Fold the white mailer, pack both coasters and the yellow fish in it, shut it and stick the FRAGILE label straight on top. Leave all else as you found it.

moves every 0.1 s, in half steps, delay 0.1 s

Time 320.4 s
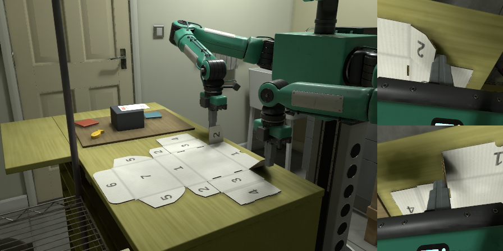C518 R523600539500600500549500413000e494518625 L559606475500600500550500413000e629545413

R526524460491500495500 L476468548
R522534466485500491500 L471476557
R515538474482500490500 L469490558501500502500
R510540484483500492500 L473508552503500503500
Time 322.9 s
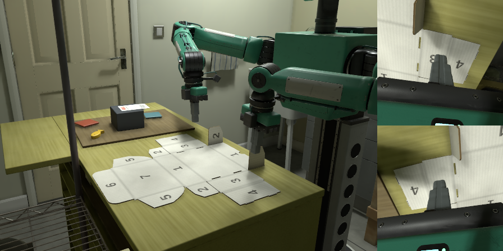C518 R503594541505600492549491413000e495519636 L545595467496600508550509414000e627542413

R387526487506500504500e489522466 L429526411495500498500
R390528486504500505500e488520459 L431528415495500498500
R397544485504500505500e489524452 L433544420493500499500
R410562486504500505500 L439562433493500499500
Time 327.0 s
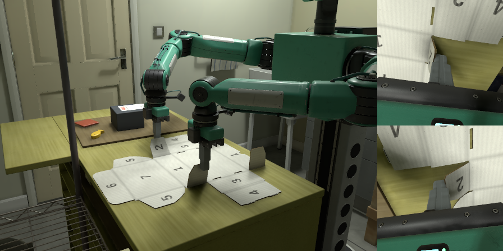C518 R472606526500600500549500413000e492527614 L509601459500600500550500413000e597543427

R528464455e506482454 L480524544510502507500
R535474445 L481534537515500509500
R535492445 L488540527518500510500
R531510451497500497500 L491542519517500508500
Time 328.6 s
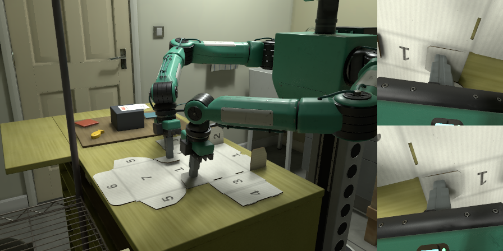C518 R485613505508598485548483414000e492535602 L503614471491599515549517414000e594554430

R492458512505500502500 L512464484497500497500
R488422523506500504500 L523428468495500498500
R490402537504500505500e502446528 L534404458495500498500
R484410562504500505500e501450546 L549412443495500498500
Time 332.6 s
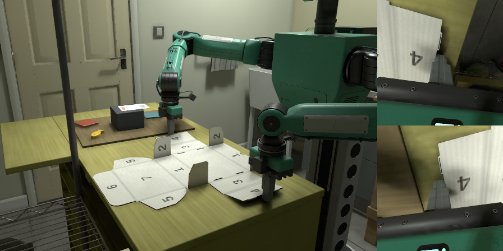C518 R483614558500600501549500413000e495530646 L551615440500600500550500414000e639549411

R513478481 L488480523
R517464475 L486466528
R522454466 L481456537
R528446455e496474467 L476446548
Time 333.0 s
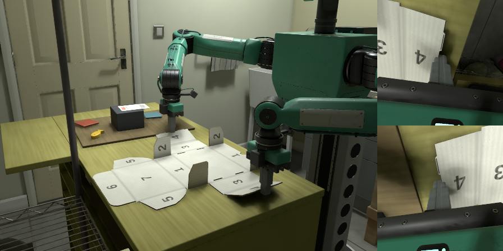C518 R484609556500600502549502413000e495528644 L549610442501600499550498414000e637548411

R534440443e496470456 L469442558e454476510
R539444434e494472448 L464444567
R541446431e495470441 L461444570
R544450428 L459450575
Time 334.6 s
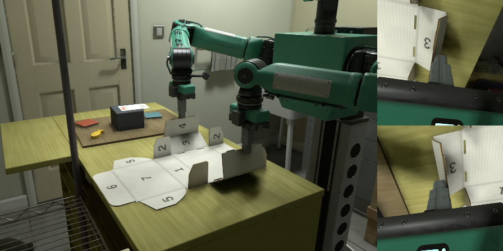C518 R493590540500600500550500413000e494517630 L541590458500600500550500414000e621540415

R473472552 L530472454
R486478528 L517478475
hold
R500498500
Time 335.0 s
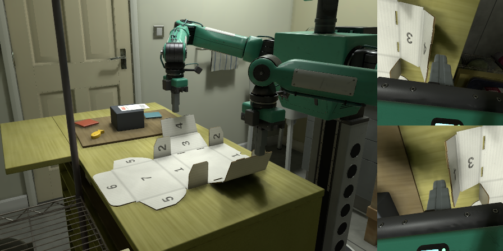C518 R488586549500600500550500413000e496517641 L546587449500600500550500414000e631539412

hold
hold
hold
R505498502 L503496503
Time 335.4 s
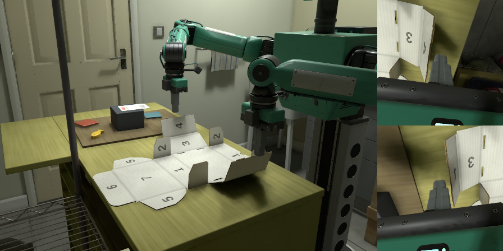C518 R488586549500600500550500413000e496517641 L545587449500600500550500414000e631538412

hold
R504498500 L503498501
R503498501
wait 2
R514476476498526501540 L540504521
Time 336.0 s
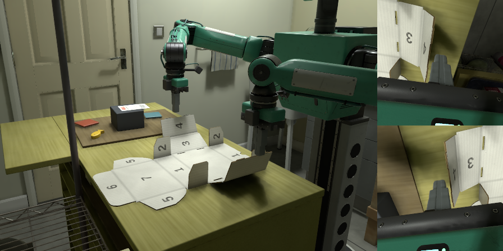C518 R488586549500600500550500413000e496517641 L546586449500600500550500414000e631538412

R526456451498554501540 L578512542
R538456437500566500540e498466433 L596516549
R542472433500568500540e500466428 L592518553e550502493
R541486429500568500540e501472423 L572522568
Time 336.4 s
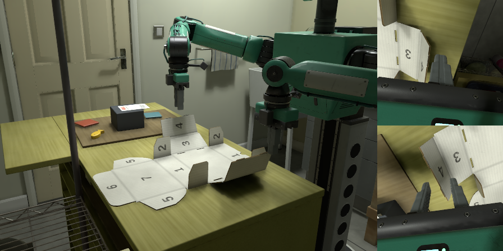C518 R492580541500600500520500402044e496512633 L558589456500600500550500414000e640540411

R541496429499568498540e502480420 L548526583
R541502431497568499523e504484421 L523534595
R542506433498566501500e507486422 L506536600
R541518435498566501500e508492424 L499536601
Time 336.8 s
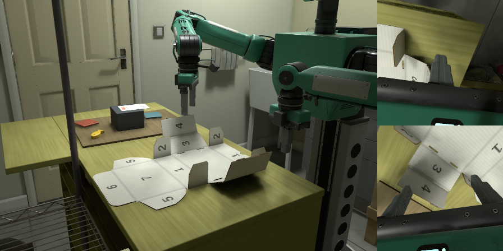C518 R501578525500600500471500404107e497507617 L569595472500600500550500414000e639541411

R538536443500566500500e506502430 L498534597
R526556464499568498500e502514446 L498526578
R512572484497564499500e497524464 L499518555
R503580497498550501500e494532476 L501510530
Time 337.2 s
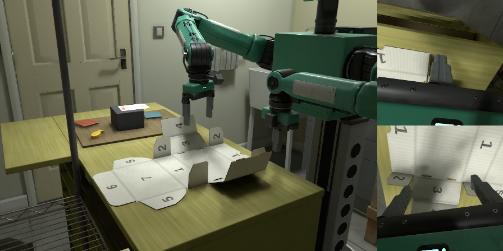C518 R509586513500600501429501429107e498506603 L569602491500600500550500414000e621545415

R503580501498534501500e493534479
R502562504498518501500
R503542503
R501520502
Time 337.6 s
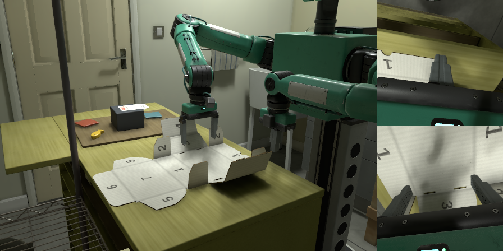C518 R509602513500600500413500452107e497512599 L569603495500600500550500414000e618546416

R501508502
hold
hold
hold
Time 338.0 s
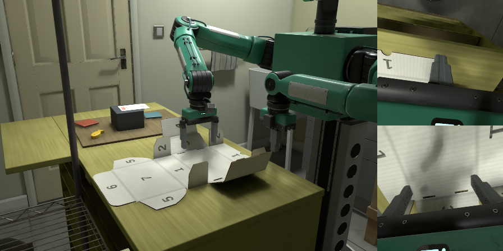C518 R509605513500600500413500452107e496514598 L569603495500600500550500414000e618546416

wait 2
L501500502
R499498503
hold
R501498502 L501498502
hold
R503512503 L498500501
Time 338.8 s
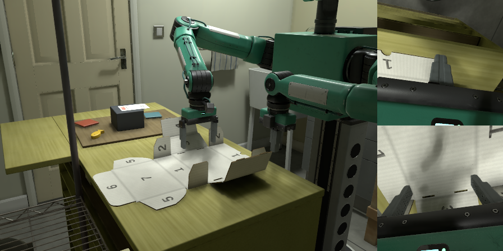C518 R509605513500600500413500452107e496514598 L568603495500600500550500414000e618546416

R507536506 L495502498
R508546507 L489506496
R505536506 L485508491
R503520503 L485508491498502501500
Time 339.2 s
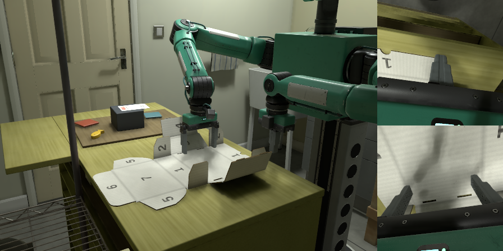C518 R510611513500600500412500452107e496517598 L567604494500600500550500414000e618547416

R503516503 L489506494
R501516502 L492500497
R501516502 L492494497
R501520502 L484482494
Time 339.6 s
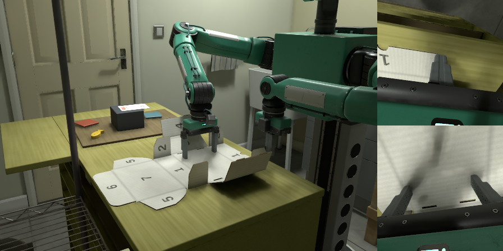C518 R510615513500600500413500452107e495520597 L564605492500600500550500413000e617547417

L475470487
L462464480
L453466473
L444472468
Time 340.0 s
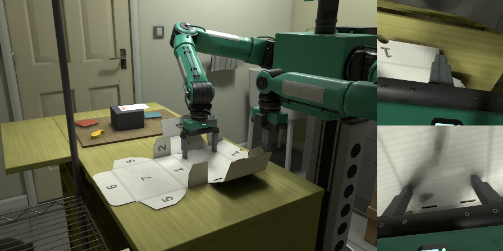C518 R510615513501600500412501452106e495520597 L560600490500600500549500413000e616544417

L434480461
L434492461
L443504466
L453512473
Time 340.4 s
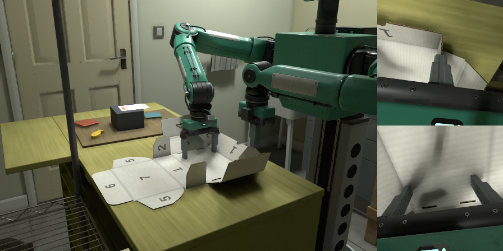C518 R510615513501600500412501452106e495520597 L548595483500600500550500413000e614542418

L459518477
L465524481
L470530483
L485516491
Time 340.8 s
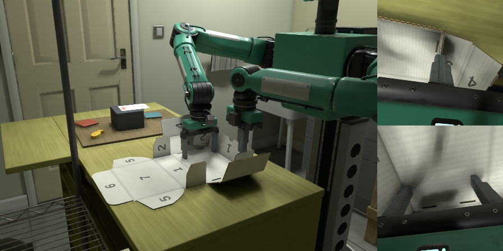C518 R510615513501600500412501452106e495520597 L539597478500600500550500413000e611543419

Re498512496 L506488504e500488500
Re501504493 L503460501500500500500
L476442486
L445454470
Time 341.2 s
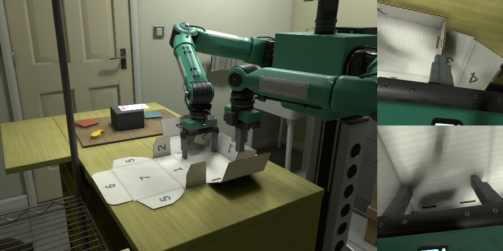C518 R510615513501600500412501452106e495520596 L537595477500600500550500413000e610541419

L419478457
L406498448
L403504445500500500500
L403506445
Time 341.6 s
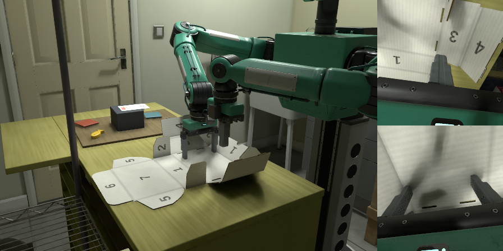C518 R510615513501600500412501452106e496519596 L522589468500600500550500413000e603539423

L403506445
L415524453
L435556463
L463572477
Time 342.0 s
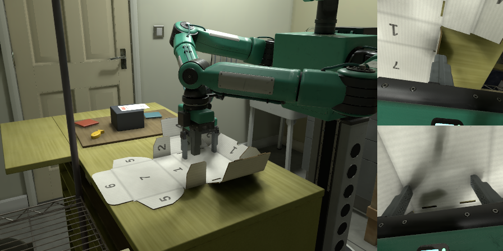C518 R510615513501600500412501452106e496519596 L502591457500600500550500413000e591540431

L488564492
L503544501
hold
hold
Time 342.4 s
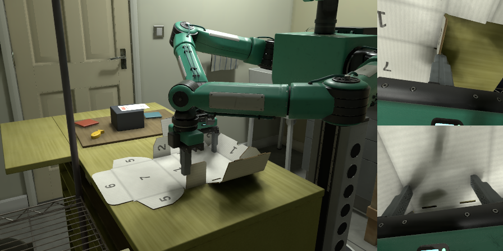C518 R510615513501600500412501452106e496519596 L497604454500600500550500413000e588546433

hold
L510506507500500500500
L518500512499500503500
L531488519496500506500
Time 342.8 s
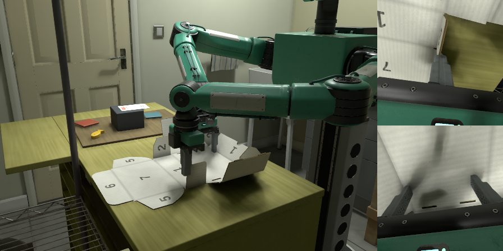C518 R510615513501600500412501452106e496519596 L498604454499600499550500413000e589546433

L539476524493500510500
L545474528492502512500e538484472
L552476532493502514500e543482470
L560480537493500514500
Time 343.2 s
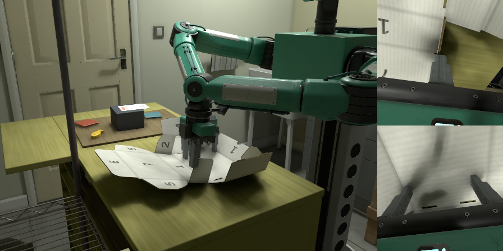C518 R510615513501600500413501451107e496519596 L504598457491599494550500413000e596543427

L566486540492500512500
L558494537494500511500
L550506534494500511500
L544518530493500510500
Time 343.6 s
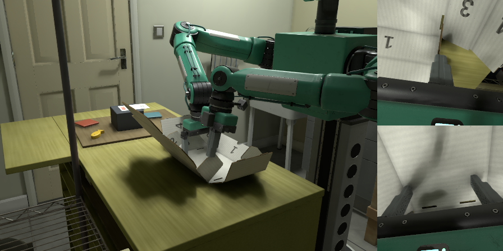C518 R510615513501600500413501451107e496519596 L516594465480597488550500413000e606540422

L540528526493502510500
L536534521
L530536517
L516528510
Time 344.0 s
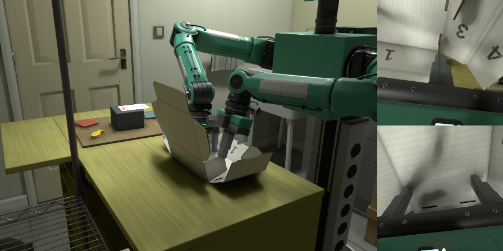C518 R510615513501600500413501451107e496519596 L524598470473595484550500413000e610542419

hold
hold
hold
R499496503 L498514496
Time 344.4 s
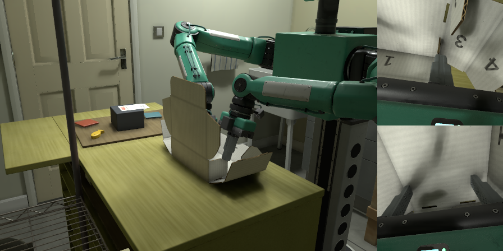C518 R510615513501600500413501451107e496519596 L527601472472595485549500413000e611544419

R499468503501502502460 L498518495
R499428503499500503460 L498516496
R504400509498500501460
R511396524498500501460e509444540
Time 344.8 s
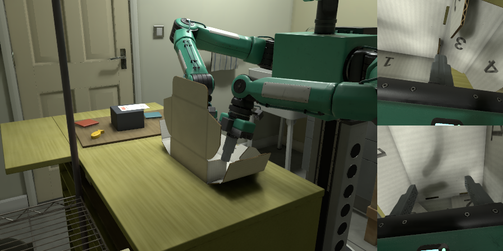C518 R510605514500600500413500451075e496516598 L526601471472595485549501413000e611544419

R515408539500500500460e511446548
R529440564e507460560
R539474581e503478569
R537498573e499492557
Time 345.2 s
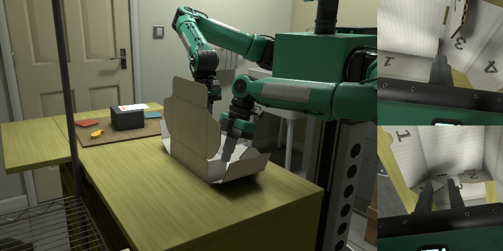C518 R514589524500600500413500451027e498505609 L526601471472595485549501413000e611544419

R527504551e499498538
R516504526
R505502506
hold
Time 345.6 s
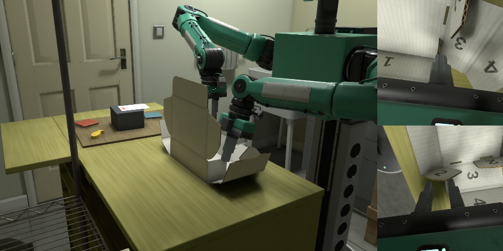C518 R519589534500600500413500451027e498503619 L526601471472595484549500413000e611544419

R500500500
hold
hold
R500500500
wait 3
R495514498
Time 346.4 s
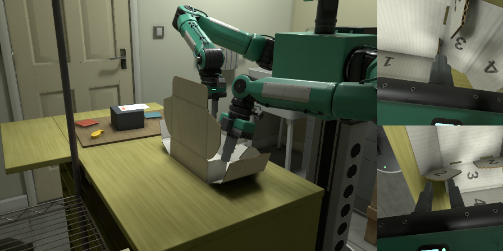C518 R519589533500600500413500451027e498503619 L526601471472595484549500413000e611544419

R489526494
R480522489
R471512484
R462508478
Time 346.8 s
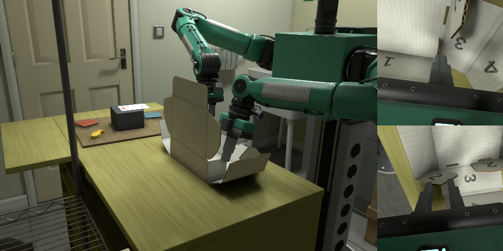C518 R516593532500600500413500451027e497506617 L526601471472595484549500413000e611544419

R455512474
R454522475
R456530476e495522474
R463536481e495522474
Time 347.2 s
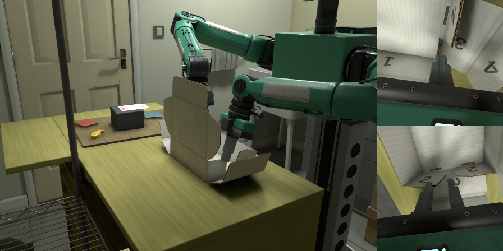C518 R506596526500600500413500451027e496509614 L526601471472595484549500413000e611544419

R472536486
R486528493
hold
hold
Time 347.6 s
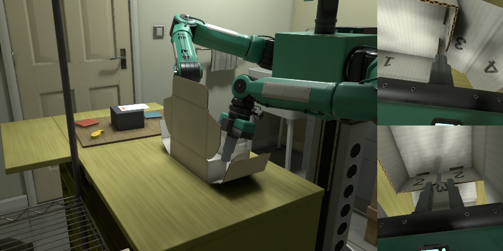C518 R501600523500600500413500451026e495512610 L526601471472595484549500413000e611544419

L504486498501498497500
L506454495502498499531
L514416478503500507500
L529400456507500515500
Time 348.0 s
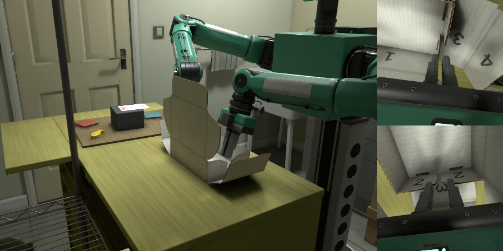C518 R500600523500600500413500451026e495512611 L527595470472595485550501413019e612542419

L541412429507498516500
L546440407507498516500
L544474393508498518500
L540502390508498518500
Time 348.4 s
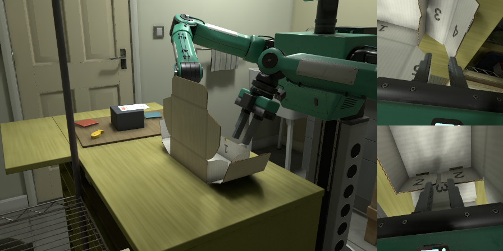C518 R500600523500600499413500451026e495512611 L535579454460591490550512414031e632537412

L532546409507498516500
L520578436507498516500e582534498
L508582470508498518500e555526501
L501562493507500516500e536520501
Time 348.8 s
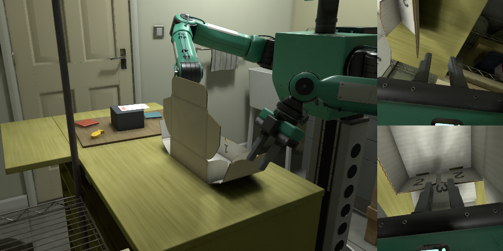C518 R501600523500600500413500451026e495512611 L541590436449586494549524416031e655543410

L500532504504500509500e512518501
L500510504e500508500
hold
hold
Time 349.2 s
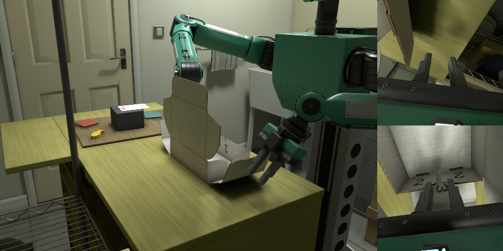C518 R501600523500600499413500451026e495512611 L541597436444583497548529417031e660546410

hold
hold
R505514506501498502496 L481514531524500515510
R505514506497498503500 L462530561551500530522
R504512505498500505500 L456530572559500535500
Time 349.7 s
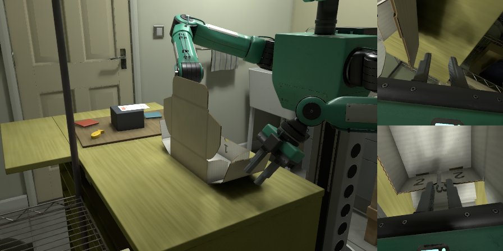C518 R501600523499600499413498450021e495512611 L538599440438578506545542421043e661547410

R504512505498500505500 L458518573557502534506
R504514505498500505500 L460506573547502527500
R505514506497500503500 L463498569532500518500
L464488567516500510500
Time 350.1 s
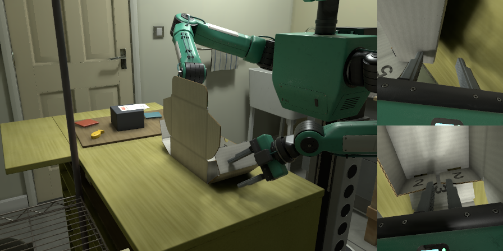C518 R501600523494600497413493451021e495512611 L529602454423556532532576444059e660556411

R503512507500500500500 L467484563503500501497e448510501
L472484554484502490500e438496499
L478486545469502481493
L483498536455500474500
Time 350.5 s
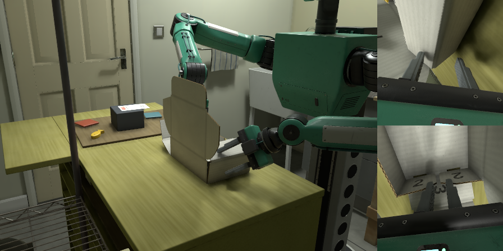C518 R501600523493600496413492451021e495511612 L523598466424558531533574442050e651558411

L487512525444500468497
L491522519438500464500
L495530513435500463497
L497536508435498463500
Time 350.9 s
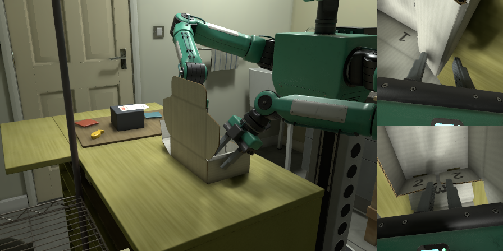C518 R501600523493600496413492451021e495511612 L520601470440580503546537419044e631554413

L499540503438498464495e381472542
L500536500447500471500
L502528499462500478479
L505516496479498487500
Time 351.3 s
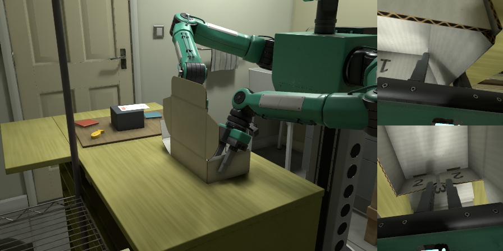C518 R501600523493600496413492451021e495511612 L520609470459586468549491413032e608549421

R505514502 L505512498493500494490
L506512493500500500490
L507510492505498502490
L507510492509496505491
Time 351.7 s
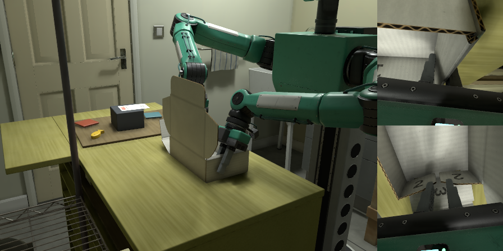C518 R501600523493600496413492451022e495511611 L521609470460585467548489413016e605548422

L507508492511496506492
L505506491506498504494
L504506489497498499495
L503504492494498496495
